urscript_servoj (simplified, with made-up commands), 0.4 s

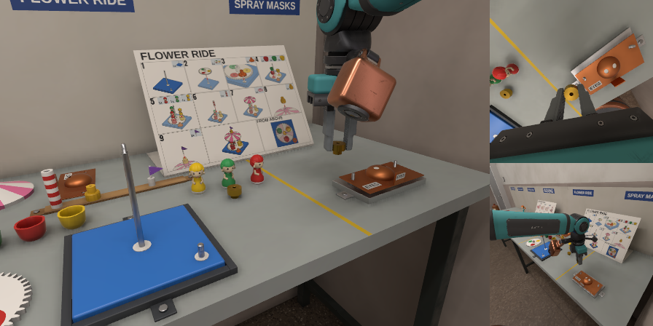R joints 8 10 94 0 75 -166, 752 -91 94, 0 0 -100, -37 -93 0, 25. Camera 347 283 263, 85 -39 -36, -43 -90 -3
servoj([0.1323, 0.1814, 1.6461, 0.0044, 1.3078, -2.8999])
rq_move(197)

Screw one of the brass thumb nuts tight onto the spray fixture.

servoj([0.1780, 0.1763, 1.7106, -0.0039, 1.2511, -2.9345])
rq_move(255)
